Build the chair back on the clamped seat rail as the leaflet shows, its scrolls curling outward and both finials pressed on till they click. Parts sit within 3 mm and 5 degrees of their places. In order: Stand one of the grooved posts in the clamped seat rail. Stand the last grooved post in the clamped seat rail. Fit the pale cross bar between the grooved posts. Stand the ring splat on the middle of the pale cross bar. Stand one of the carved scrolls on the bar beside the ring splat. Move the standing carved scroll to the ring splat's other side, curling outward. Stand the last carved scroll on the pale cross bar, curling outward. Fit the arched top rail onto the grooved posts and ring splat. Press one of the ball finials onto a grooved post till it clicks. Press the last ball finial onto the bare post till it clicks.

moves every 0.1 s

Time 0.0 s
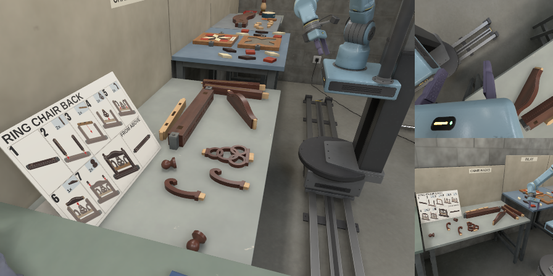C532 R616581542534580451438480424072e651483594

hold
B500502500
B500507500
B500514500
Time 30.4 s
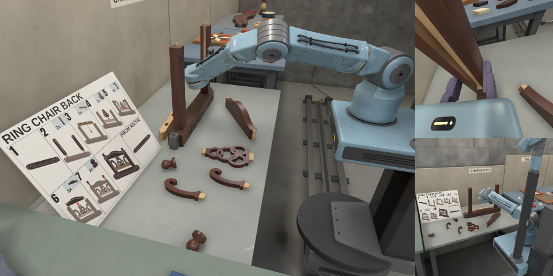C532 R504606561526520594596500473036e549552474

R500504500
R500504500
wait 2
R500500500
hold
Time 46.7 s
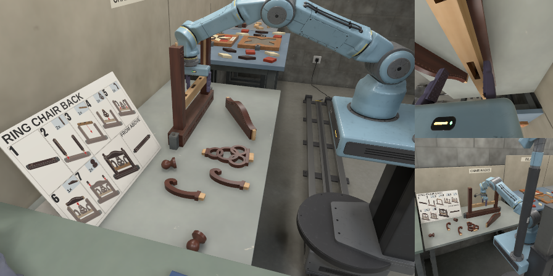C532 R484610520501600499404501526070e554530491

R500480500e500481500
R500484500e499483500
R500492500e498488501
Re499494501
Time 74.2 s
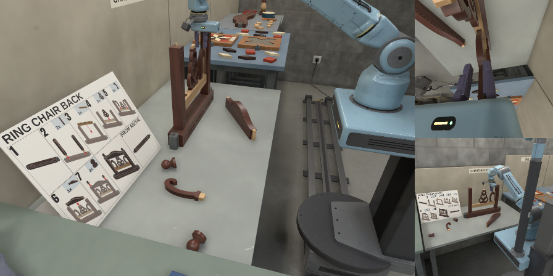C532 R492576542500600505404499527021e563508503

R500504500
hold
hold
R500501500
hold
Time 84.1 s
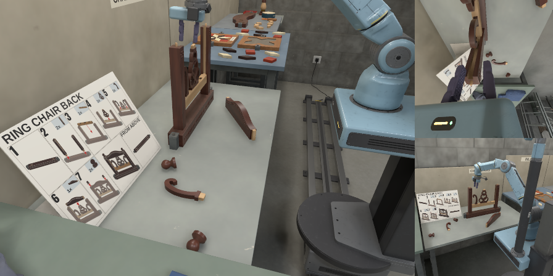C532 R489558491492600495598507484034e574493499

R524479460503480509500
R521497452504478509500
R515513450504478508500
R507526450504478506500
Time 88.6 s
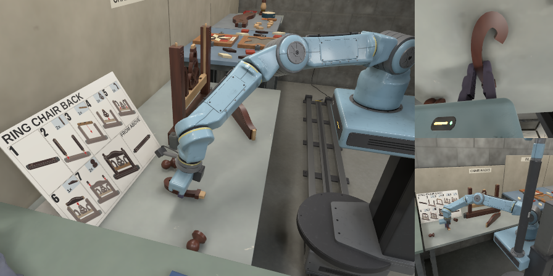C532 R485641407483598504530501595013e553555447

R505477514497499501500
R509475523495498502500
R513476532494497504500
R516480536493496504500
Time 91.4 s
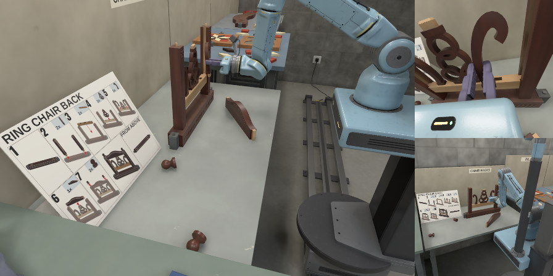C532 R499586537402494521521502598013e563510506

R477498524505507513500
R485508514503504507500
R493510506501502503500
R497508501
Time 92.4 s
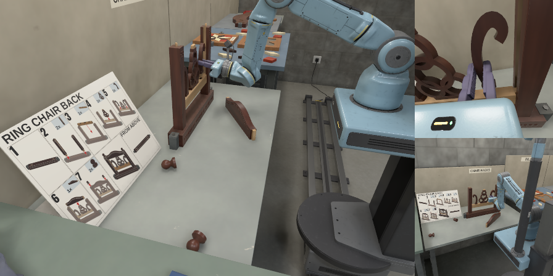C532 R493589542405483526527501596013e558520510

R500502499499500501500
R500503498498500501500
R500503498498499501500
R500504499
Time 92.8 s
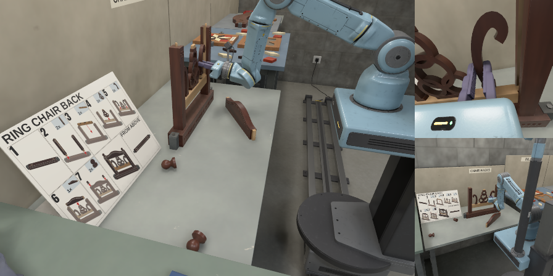C532 R493590541405483526526503597013e558521511

R500504500
R500504500
R500505500
R500505500499500500500
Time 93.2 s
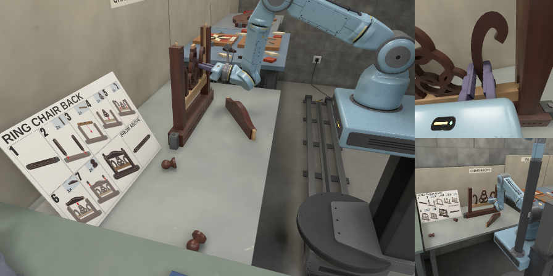C532 R493593541405482526526503597013e557523511

R500505500
R500504500
R500505500
R500504500
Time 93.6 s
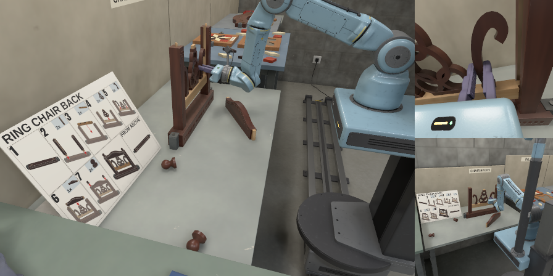C532 R493595541405483526526504597013e557524512

R500505500
R500504500
R500504500
hold
R500501500
hold
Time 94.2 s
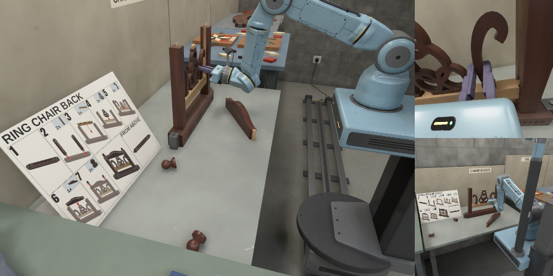C532 R493595541405482526526504597013e557525512

hold
hold
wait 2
R500501500500500500510
R500501500500500500507
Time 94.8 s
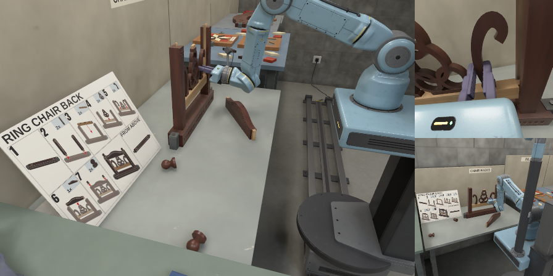C532 R493595541405482526526504597014e557525512

hold
hold
hold
R501500502
R503500502500500499500
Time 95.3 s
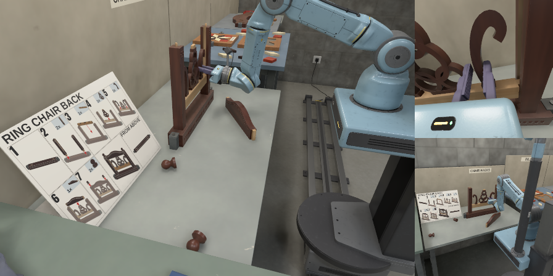C532 R493595542405482526526504597021e557525512

R510502499501500497500
R516504494503499492500
R519507491506498484500
R517507490509497477500
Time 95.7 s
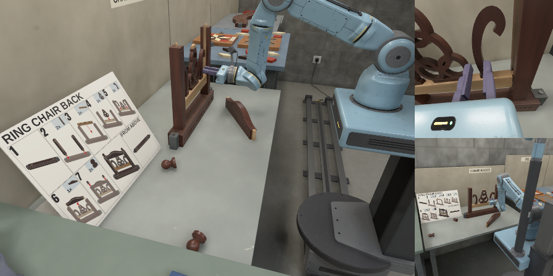C532 R499597540403494524524496597021e557521508

R514508490510495473500
R511508491510493472500
R508508492509491473500
R507508492509489474500
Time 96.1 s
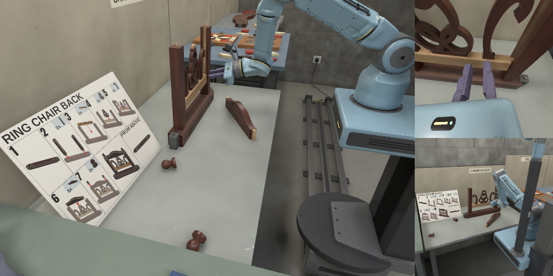C532 R504600536405525517511476597021e559512493

R508509492509487474500
R509509491508486476500
R510510491508484477500
R510511491507483479500
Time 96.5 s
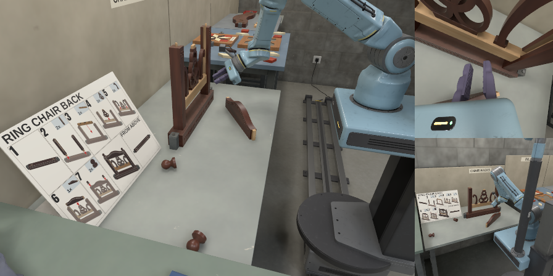C532 R508604533418557504480465591021e561507485

R510512491506481480500
R512513490506477481500
R514514489504474482500
R514513490503473483500
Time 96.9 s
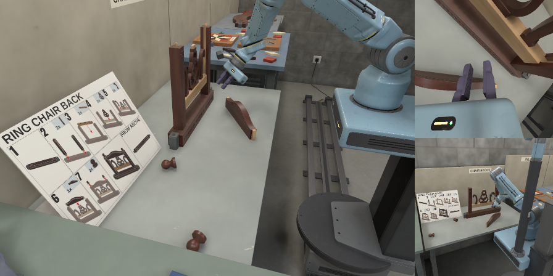C532 R513610528442580485439469573021e561508484

R515513491501471485500
R515512492500468486500
R515511493497467487500
R516510493495466488500
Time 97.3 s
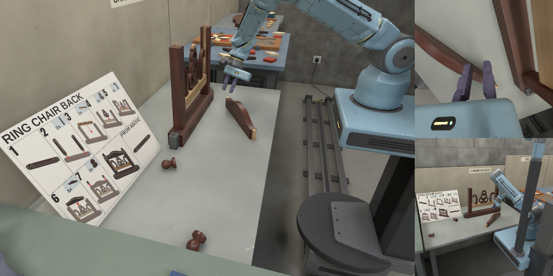C532 R520615525471589465408484537021e558513488

R517510493493466489500
R516510493492467491500
R515512492490469493500
R512512491491475495500e492521509
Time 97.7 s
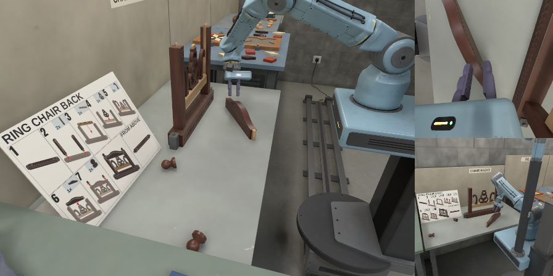C532 R527619522505585448401499489021e555521495

R509513491493484497500e493518502
R506512491496491499500e495512499
R503508494
R501504496
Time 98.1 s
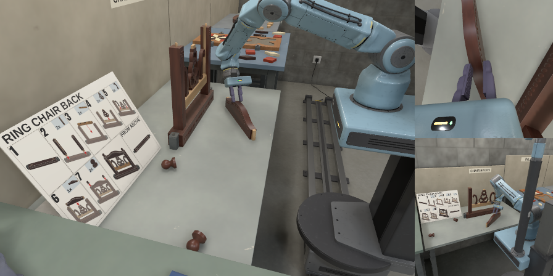C532 R530624518516582444404500473021e552527495

hold
hold
hold
R500501500500500500526
hold
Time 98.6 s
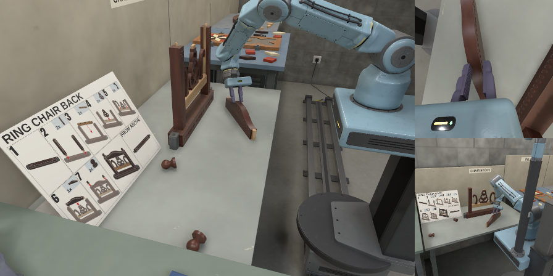C532 R530624518516582444404500473026e552527495

hold
R500501500
hold
hold
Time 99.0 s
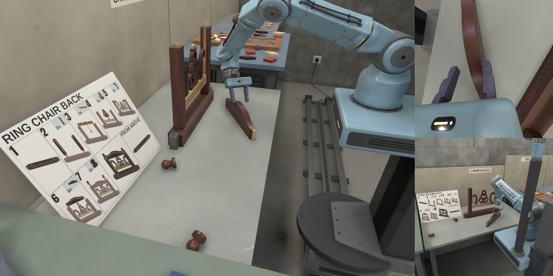C532 R530624518516582444404500473047e552527495

R500502499
R501507495
R502513490
R503516488500501500500
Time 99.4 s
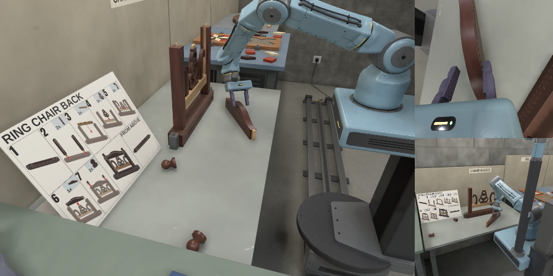C532 R530628515516582444404500473047e552529493

R504517489
R505514492
R504509494
hold
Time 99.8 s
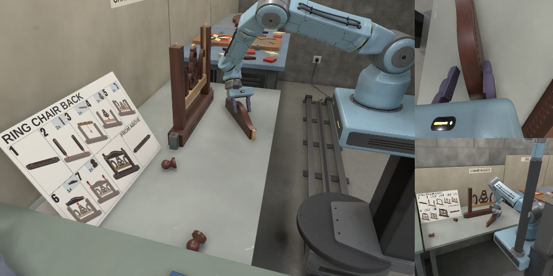C532 R532633512515582444403500474047e550532491

hold
hold
R500500500500500500460
R500500500500500500460
R500500500500500500460
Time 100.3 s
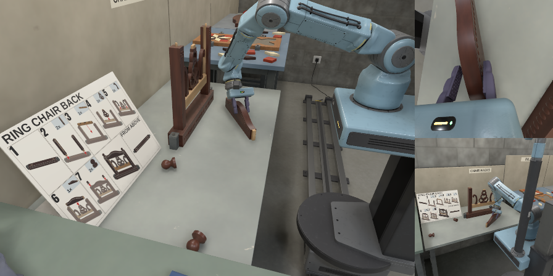C532 R532633512515582444403500474040e550532491

R500500500500500500466
R500500500
hold
R500498500
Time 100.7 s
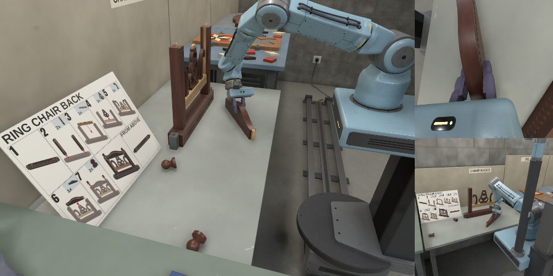C532 R532633512515582444403500474024e550532491

R500491500499500500500
R499480500499501500500
R496468501499502500500
R493458501498504499500
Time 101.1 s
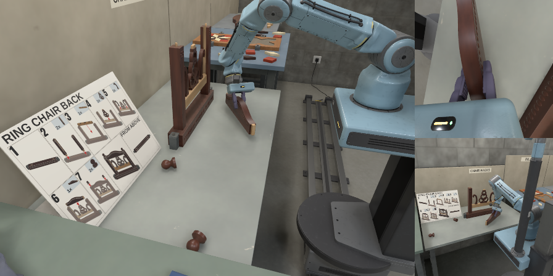C532 R531625512514581443403500476024e552526491

R490448502497507499500e515466503
R487444501497509500500
R484442500497509499500
R483442500497509499500
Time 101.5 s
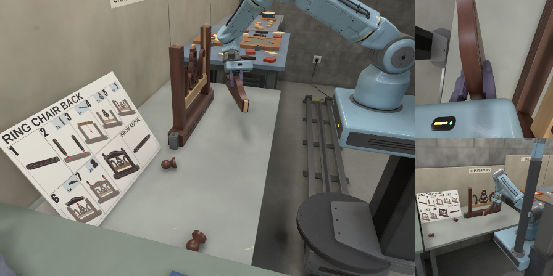C532 R526602512508578439401501487024e560510493

R483444498498509499500
R482444496500509498500
R480445497503508498500
R477447498504508499500
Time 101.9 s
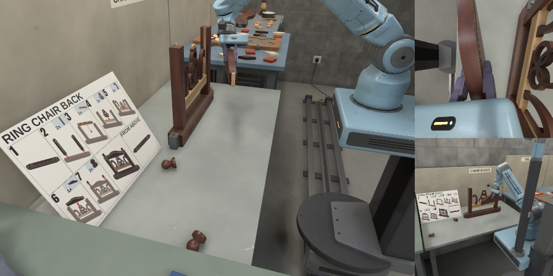C532 R518578511502579439400503501024e569498493

R474448500503509499500e510487498
R470449503502509500500e506493503
R467452505502509501500e504498510
R467455507501510501500e501502514
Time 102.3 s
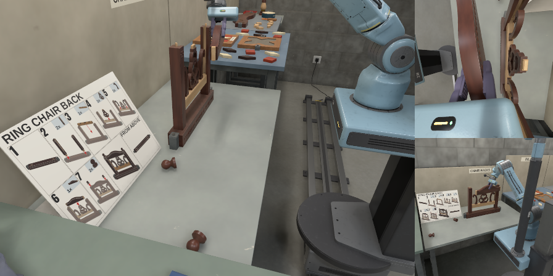C532 R505556512495582442401503514024e572494495

R470462508500509502500
R473470507500508502500
R480483506500506501500
R486493504499504501500
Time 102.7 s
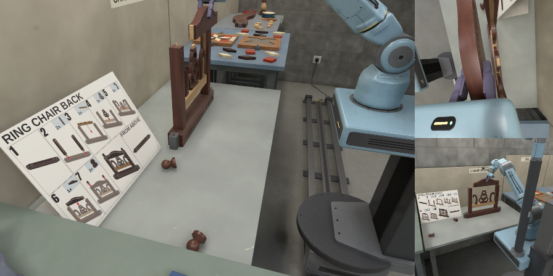C532 R494543515487582444403501525024e570497501

R493501502
R498502501
R500502500
hold
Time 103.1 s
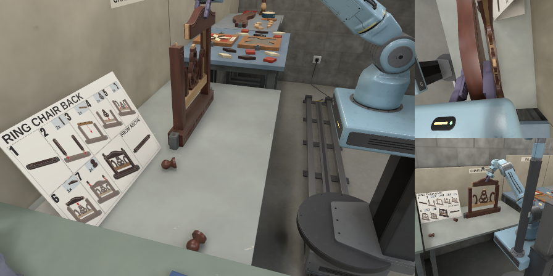C532 R492544515485581444404501527024e569499502

hold
hold
hold
R491499502499500500500
R483499505497500500500
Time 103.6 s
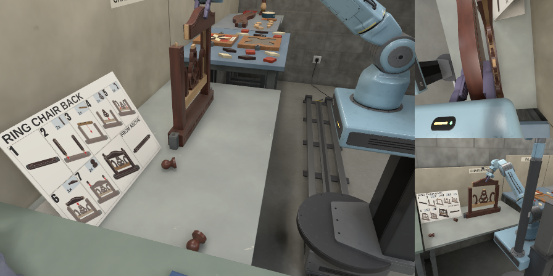C532 R490544516485581443404501527024e568500503

R482502506496500500500
R487503505497500501500
R493504502
R497506501
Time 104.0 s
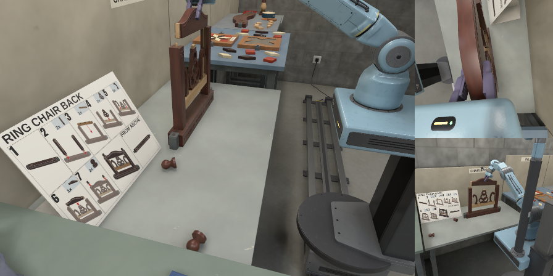C532 R485545518485579440404502527024e564509510

R500505500
R500505500
R501505503
R502505505
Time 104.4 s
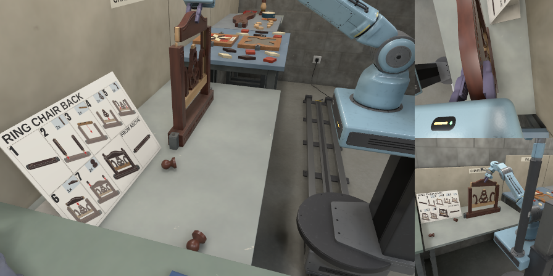C532 R484548518485579440404501527024e564509509

R502505504
R501506501
R500506500501500500500
R500506500502500499500
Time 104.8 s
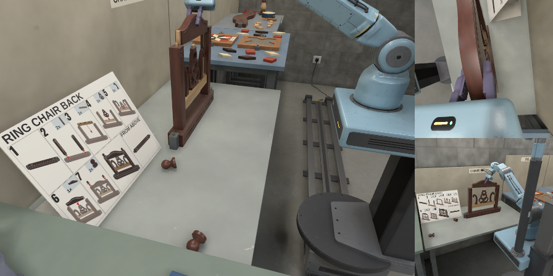C532 R485551519484579440404501527024e564509509

R499508497503500499500
R499510494504500499500
R499507495503500499500
hold
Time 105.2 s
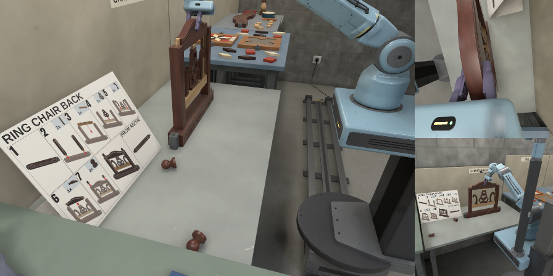C532 R484554517486582444404501527024e563509506

hold
hold
hold
R500502500
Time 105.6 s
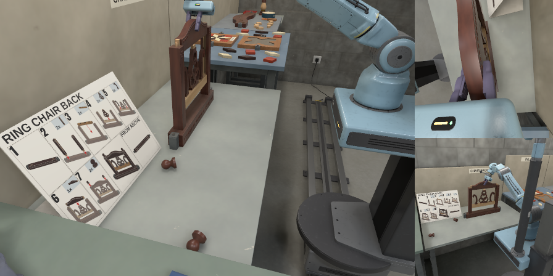C532 R484555517486582444404502527024e563510506

R500504500
R500505500
R501504501
R500504500
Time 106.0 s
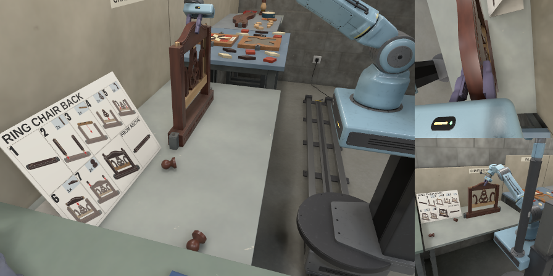C532 R484557517486582444404502527024e562510505

R500504500
R500504500
R500504500
R500504500
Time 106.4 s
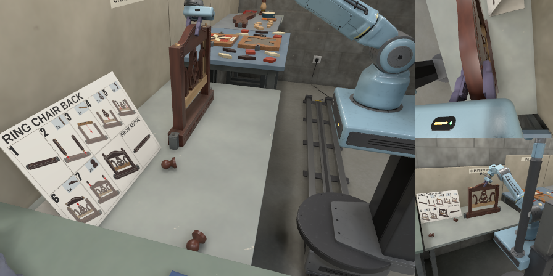C532 R484559517486582444404502527024e562511505

R500504500
R500503500
hold
hold
R500500500
hold
hold
hold
R500499500
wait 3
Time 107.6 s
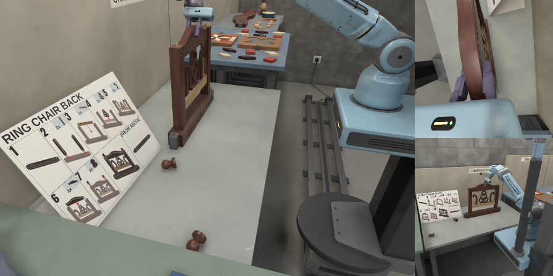C532 R484560517486582444404502527024e562511505

R500500500500500500531
hold
hold
hold
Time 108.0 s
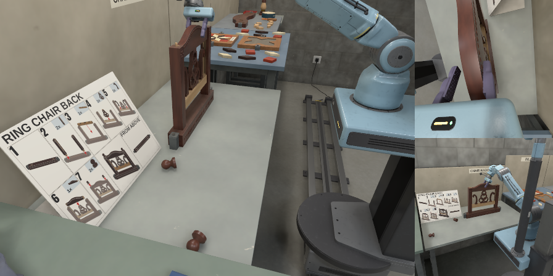C532 R484560517486582444404502527052e562511505

hold
hold
hold
R499501500
R498502501
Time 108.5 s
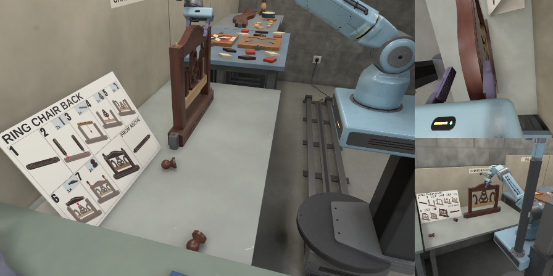C532 R484560517486582444404502527055e562511505

R498495505501501500500
R499484507502502501500
R495473502504507502500
R490469493506513503500
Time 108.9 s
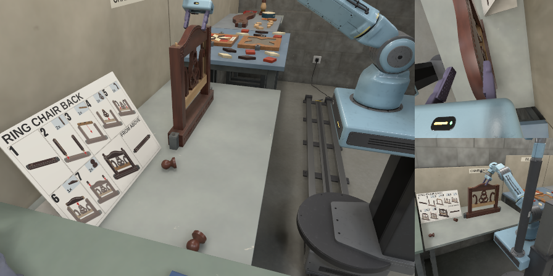C532 R482552519480584449406498534055e563509505

R487472479508518505500
R488479468509520507500
R495488460507520507500
R505497457504519506500
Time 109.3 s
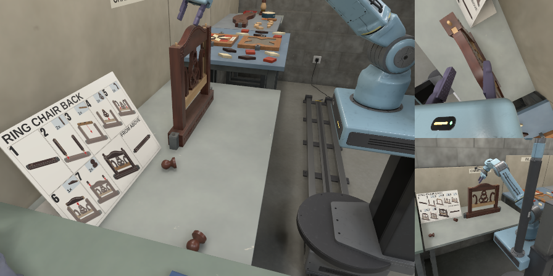C532 R479545504460586467420486558055e569497485

R516506457502516505500
R524513457500513504500
R527522458498511503500
R526528459496509501500
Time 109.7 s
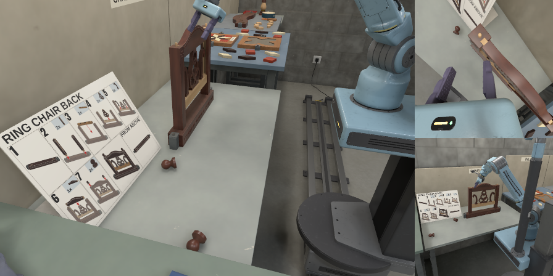C532 R489552486450583474434482573055e582486463

R523536460496509500500e517496468
R518541461496509499500
R511546462496509498500
R503548466496509497500
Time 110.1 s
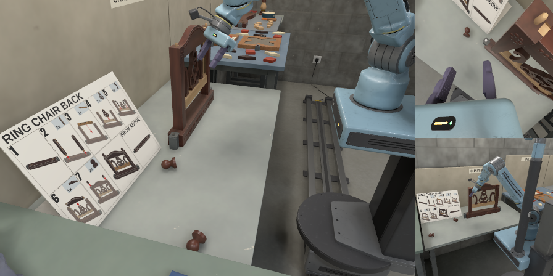C532 R496570469448582476444488582055e586486451

R496551468496509497500
R491552470497509497500e480531477
R486551473497510496500e479536477
R483552474497510496500e478539479
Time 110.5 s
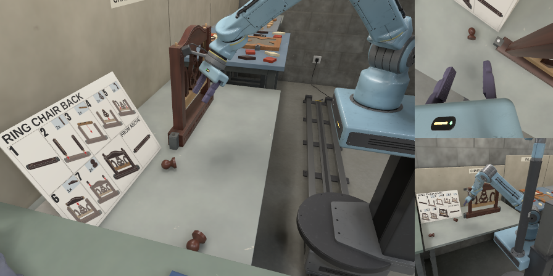C532 R492589458449584480454494589055e579499441

R480552476498509497500
R478551478499509497500
R476550479499509497500
R475550480498509497500
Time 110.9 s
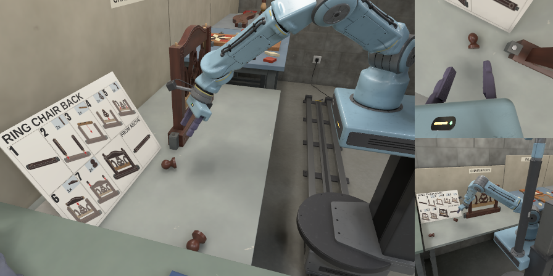C532 R482615447452586486469498595055e569518434

R477544484498507498500
R479538487499506498500
R483528491500504499500
R487521494500502500500
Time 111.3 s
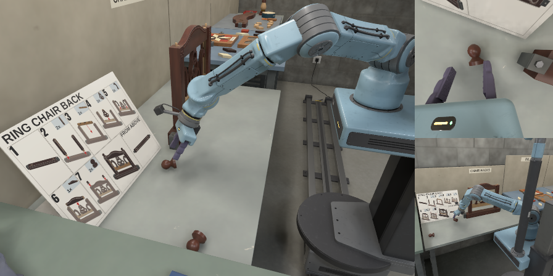C532 R474630442453588489477500597055e563536433

R492511498
R496506499
R498502499
hold
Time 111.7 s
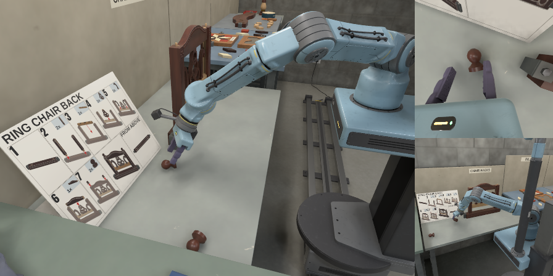C532 R472632441453587489477500597055e562540433

hold
R496508500
R492516499
R490521498
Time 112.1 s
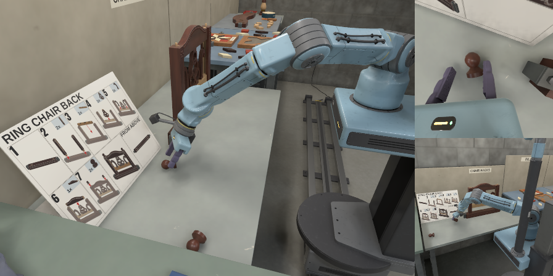C532 R470637441453587489477500597055e560544434

R490519497
R493516494
R496510493
R498504494
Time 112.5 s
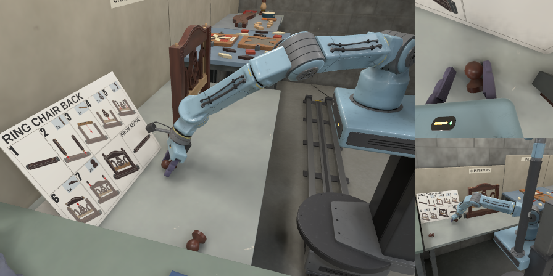C532 R468643439453587489477500597055e559552435

hold
hold
hold
hold
